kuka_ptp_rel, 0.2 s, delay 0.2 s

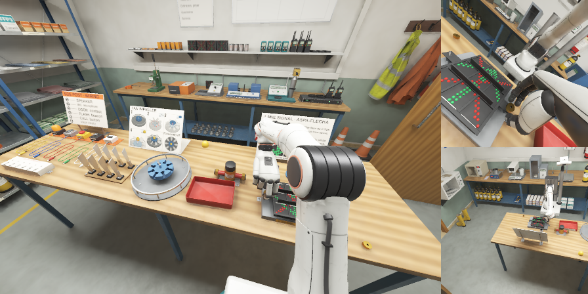R joints -10 28 85 -50 136 129, 507 65 77, -5 0 -100, -98 -17 5, 30, tips 22 41 175, 34 92 178, 9 92 177, -14 60 81, -31 59 73. Torso joints 453. Base. Camera 27 177 655, 79 18 -59, 23 -97 0

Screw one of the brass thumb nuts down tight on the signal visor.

PTP_REL {A1 -4.94, A2 -5.38, A3 7.77, A4 -3.63, A5 -11.43, A6 -7.67}
GRIP(40.2)
SET_index({index_x -0.1, index_y -2.1, index_z 0.0})
SET_middle({middle_x 0.0, middle_y 1.1, middle_z 0.0})
SET_little({little_x 0.7, little_y -1.5, little_z 5.8})
